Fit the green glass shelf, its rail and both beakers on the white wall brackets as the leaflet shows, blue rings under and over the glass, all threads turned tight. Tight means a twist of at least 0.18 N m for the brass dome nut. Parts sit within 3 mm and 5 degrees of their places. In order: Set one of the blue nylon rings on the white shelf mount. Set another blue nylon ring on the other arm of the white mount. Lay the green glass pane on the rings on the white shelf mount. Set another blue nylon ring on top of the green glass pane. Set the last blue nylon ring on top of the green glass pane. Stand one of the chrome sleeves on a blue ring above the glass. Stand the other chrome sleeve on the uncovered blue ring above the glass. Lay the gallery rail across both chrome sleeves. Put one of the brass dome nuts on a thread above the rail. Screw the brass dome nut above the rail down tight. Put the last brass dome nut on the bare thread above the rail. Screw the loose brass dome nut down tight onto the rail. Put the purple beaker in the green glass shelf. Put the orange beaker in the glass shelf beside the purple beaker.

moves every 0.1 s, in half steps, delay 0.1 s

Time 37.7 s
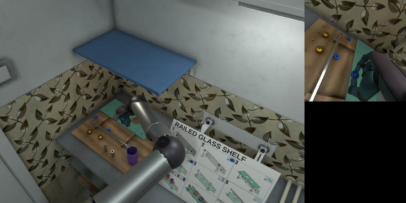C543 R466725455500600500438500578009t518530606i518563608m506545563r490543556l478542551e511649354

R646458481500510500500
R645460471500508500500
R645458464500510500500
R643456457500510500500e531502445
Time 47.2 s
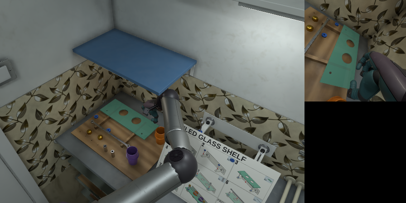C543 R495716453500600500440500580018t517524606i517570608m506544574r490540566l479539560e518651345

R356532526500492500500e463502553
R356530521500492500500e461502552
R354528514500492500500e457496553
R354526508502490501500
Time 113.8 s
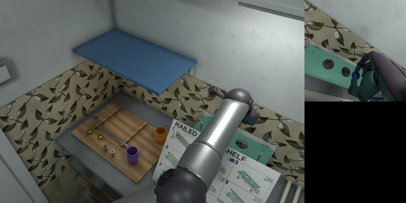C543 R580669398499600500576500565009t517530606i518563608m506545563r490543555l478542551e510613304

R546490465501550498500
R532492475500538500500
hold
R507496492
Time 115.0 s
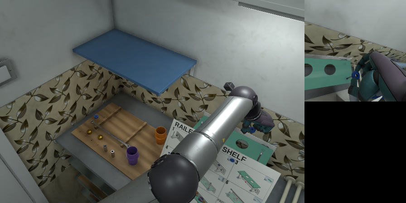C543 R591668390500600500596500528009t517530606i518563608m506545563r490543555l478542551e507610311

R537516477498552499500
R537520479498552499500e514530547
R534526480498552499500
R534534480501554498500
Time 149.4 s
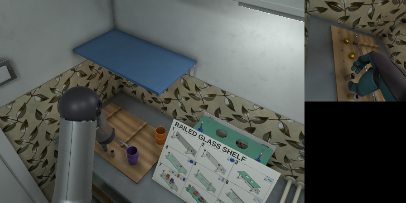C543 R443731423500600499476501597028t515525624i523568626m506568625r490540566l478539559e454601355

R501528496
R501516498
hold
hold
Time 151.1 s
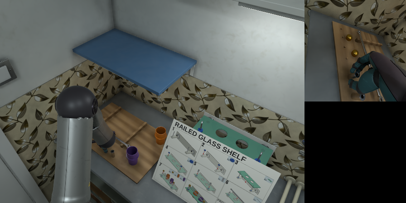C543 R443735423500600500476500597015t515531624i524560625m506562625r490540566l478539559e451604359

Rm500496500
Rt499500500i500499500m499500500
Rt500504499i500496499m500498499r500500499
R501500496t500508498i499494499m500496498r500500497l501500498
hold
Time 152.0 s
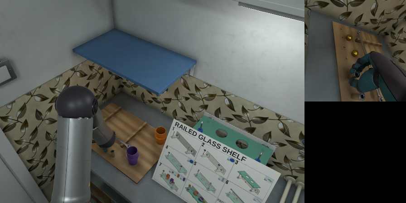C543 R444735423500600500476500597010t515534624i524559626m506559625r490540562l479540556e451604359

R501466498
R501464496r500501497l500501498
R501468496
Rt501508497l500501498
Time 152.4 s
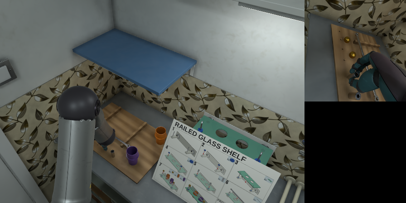C543 R444731423501600500476500597010t515534624i524559626m506559625r490541559l479540554e453602356

Rt501509497i499495498m500495498r499501498l500501498
Rt501510497i499494498
Rt501508498i499495499m499496499r500501499
Rt501507498i499496499r500502499
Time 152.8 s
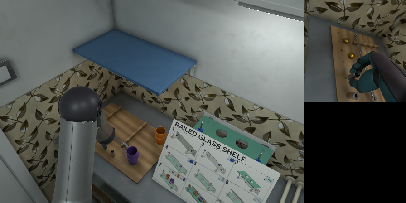C543 R444729423500600500476501597009t515534624i524559625m507559625r490542556l478541552e455600354

hold
R503496497502502501500
R506488494502506501500
R513478487502512501500
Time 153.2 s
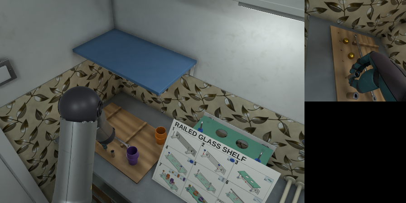C543 R444729423500600500476500597009t515534624i524559626m506558625r490543556l478541551e455600354

R522466480500520500500
R532456473500528500500
R546444463500538500500
R557434456500544500500
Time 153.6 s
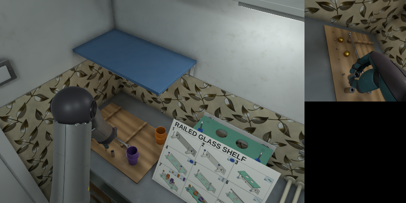C543 R447724420500600500487500599009t515534624i524559626m506558625r490543556l478541551e452597350

R567426451500550500500
R577420448500552500500t501509497i499495498
R584414446500552500500t501510497i499494498m500496498
R592408445500552500500m500495498
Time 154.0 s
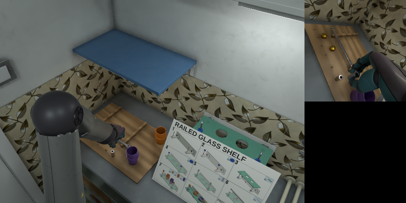C543 R458713413500600500513500599009t516534624i524559626m506558625r490543556l478541551e448590338

R599404445500550500500
R604400448500548500500
R609400452498542499500
R611400457498540499500
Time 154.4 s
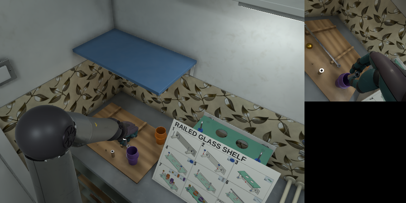C543 R473699406500600501538499592009t516534624i524558626m506558625r490543556l478541551e449584321

R615402465498534499500
R618404470500530500500
R621408478500526500500
R625412485500522500500
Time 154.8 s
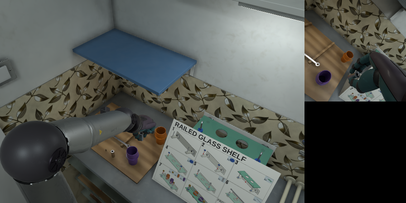C543 R490684401500600500555500584009t516534624i524558626m506558625r490543556l478541551e449583309

R630416495500518500500
R633422505500514500500
R638432515
R639444526
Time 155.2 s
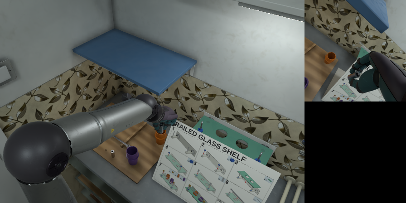C543 R510671400500600500563500578009t516534624i524558626m506558625r490543556l478541551e450583309

R640458541501498498500
R638474553501494498500
R635494564501490498500
R627514574500488500500
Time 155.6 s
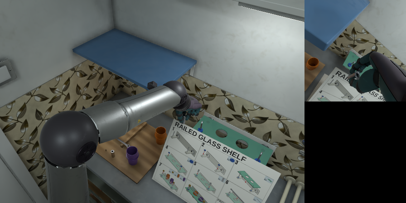C543 R531665407500600500562500578009t516534624i524558626m506558625r490543556l478541551e460585318

R616538581502486501500
R599558582503484499500
R574572567503486499500
R549576550
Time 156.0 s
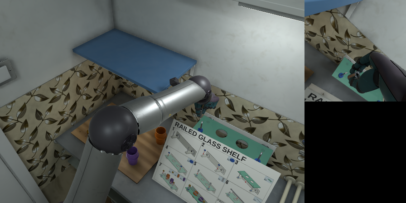C543 R549671419500600499556501583009t516534624i524558626m506558625r490543556l478541551e477594330

R526564528
R510546514
R503526503
Rt499507498i499495498m501497498
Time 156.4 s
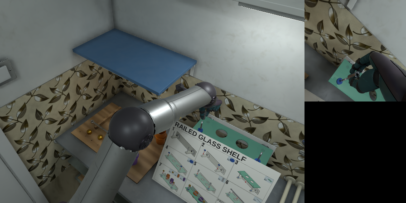C543 R554681424500600500553500585009t516534624i524558626m506558625r490543556l478541551e486601336

R499504497t499506498
hold
R499500497500498500500i499496499m500497499
Rt501508498i499497499
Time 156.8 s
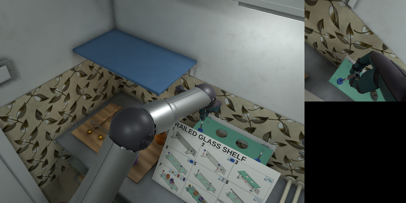C543 R554682424500600500553500585010t514533624i524558625m507558625r490543556l478541551e486601336

R499498497
hold
R499498497
R497502497
R497506497
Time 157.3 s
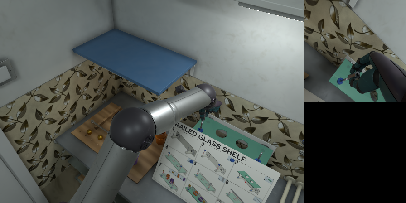C543 R554682424500600500553500585010t514534624i524558625m507559625r490543556l478541551e486601336

R497510497t502507498m499496498
R499510497
R499512497
R499510497
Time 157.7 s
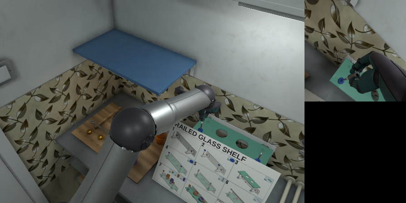C543 R553683424500600500553500585010t515534624i524558625m506558625r490543556l478541551e487601336

R499510497
R499510497
R499512497
R499510497
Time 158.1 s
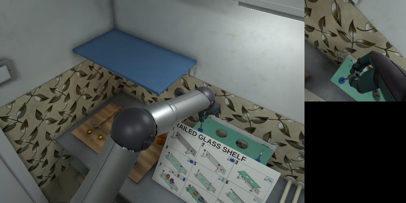C543 R553685424500600500553500585009t515534624i524558625m506558625r490543556l478541551e487602337

hold
hold
hold
R501508498
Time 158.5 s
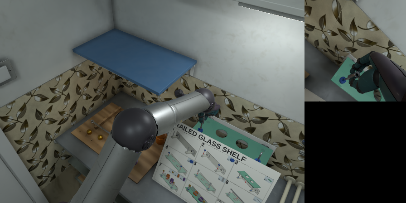C543 R553687424500600500553500585009t515534624i524558625m506558625r490543556l478541551e487602337

R501518498
R501534498
R499546497
R499552497
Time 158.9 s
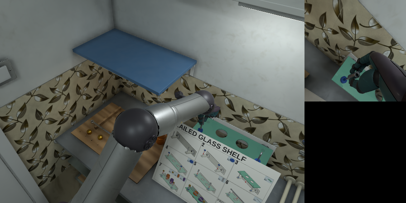C543 R554690424500600500553500585009t515534624i524558625m506558625r490543556l478541551e488603337

R499550497
R499538497
R499526497
R499514497
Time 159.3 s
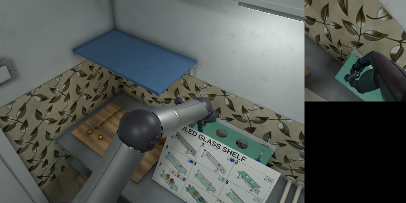C543 R554697424500600500553500585009t515534624i524558625m506558625r490543556l478541551e490605339

hold
hold
hold
Rt501504499i500498499m500499499
Rt500499500i500500501m500499500
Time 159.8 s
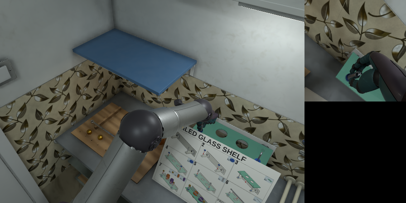C543 R553699424500600500553500585010t515534624i524559625m506559625r490543556l478541551e491606339

Rt500498500i500502500m500502500
Rt500496500i500504500m500504500
Rt500492500i500509499m500509500r500499502l500499502
Rt500493500m500508500r500497503l500499504
Rt500496500r500499505l500499503
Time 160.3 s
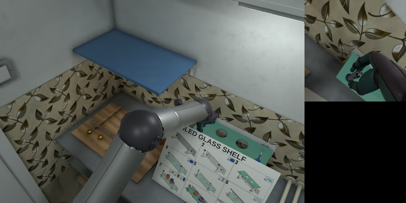C543 R553699424500600500553500585022t515527624i524565625m506565625r490542557l478541552e491606339

Rr500499503l501499505
hold
Rr500499505l501499504
Rl500500502
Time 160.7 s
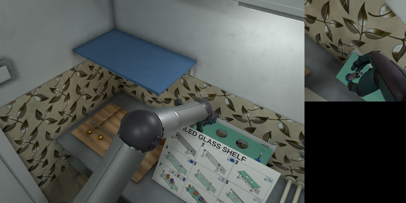C543 R553699424500600500553500585028t515525624i524568625m506568625r490541561l479539558e491606339

Rr500500504
hold
hold
R499486497
R499470497
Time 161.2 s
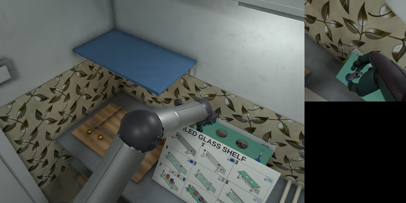C543 R553699424500600500553500585028t515525624i524568625m506568625r490540566l478539559e491606339

R498444499
R499422497500502500500
R496398486500508500500
R491380472500516500500
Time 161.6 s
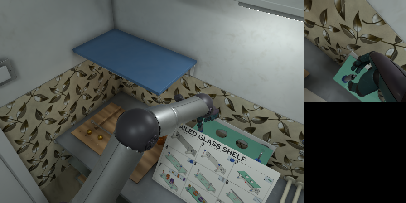C543 R553691424500600500553500585028t515525624i524568625m506568625r490540566l478539559e489604338

R474376453500526500500
R451384437500532500500
R426408426500536500500
R404434421500536500500
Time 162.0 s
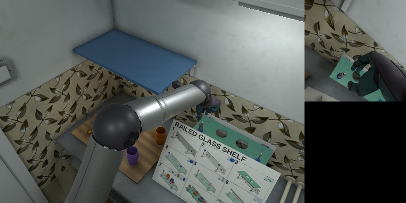C543 R549673418500600500564500577028t515525624i524568625m506568625r490540566l478539559e478596333

R386464426500534500500
R375490433499530502500
R367512445499524502500
R364530454499520502500
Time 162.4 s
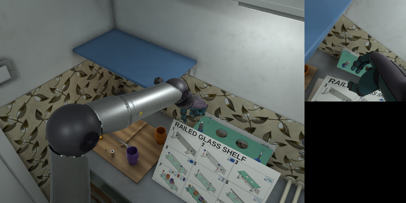C543 R532667407500600501576499565028t515525624i524568625m506568625r490540566l478539559e460587324

R362544464498516499500
R363552473498514499500
R367560483498512499500
R368566490499510502500
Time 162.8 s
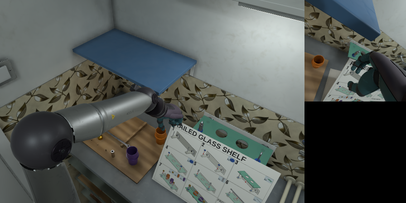C543 R511673402501600500582499558028t515525624i524568625m506568625r490540566l478539559e450583316

R370572498499508502500
R372576503499508502500
R376580511500508500500
R380582517e490510547
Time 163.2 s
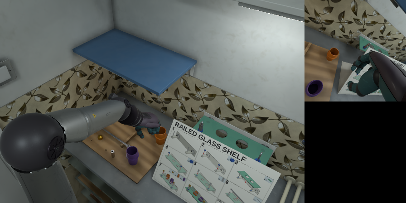C543 R491684402500600499584500554028t515525624i524568625m506568625r490540566l478539559e446583315

R383586522502506501500
R388588526
R391592531502504501500
R393596536500504500500
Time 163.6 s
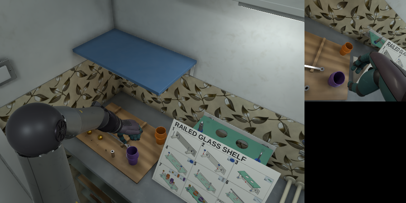C543 R474698406500600500586500551028t515525624i524568625m506568625r490540566l478539559e444585323

R400600540
R408602543
R424598538502502501500
R444590530
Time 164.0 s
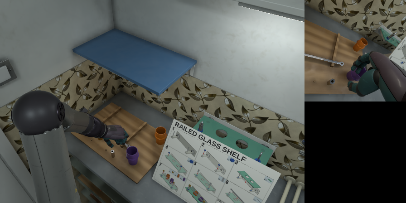C543 R458713413501600499587500550028t515525624i524568625m506568625r490540566l478539559e438591339

R465572518
R483552507
hold
R498514499
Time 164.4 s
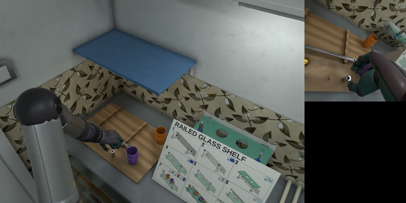C543 R453724416501600500587499549028t515525624i524568625m506568625r490540566l478539559e432598350

hold
hold
hold
R501498496
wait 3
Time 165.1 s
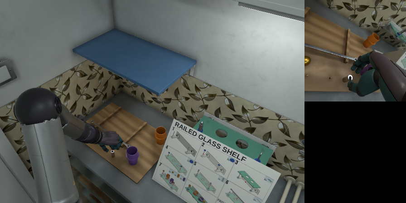C543 R453725416500600500587499549028t515525624i524568625m506568625r490540566l478539559e431599352

R501498496
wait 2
R501506496
R502516494
R502528494
R501536496
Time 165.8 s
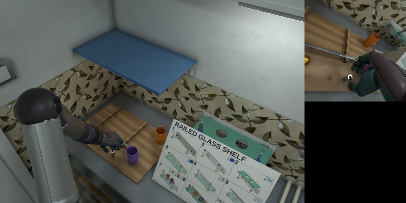C543 R453727416500600500587499549028t515525624i524568625m506568625r490540566l478539559e430600352

R499540497
R499540497
R501534496
R501526496
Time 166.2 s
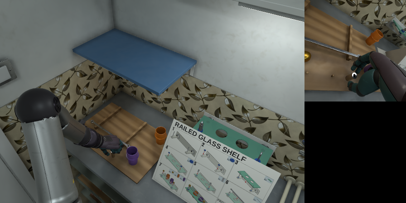C543 R453733416500600500587499549028t515525624i524568625m506568625r490540566l478539559e428603356

hold
hold
hold
hold
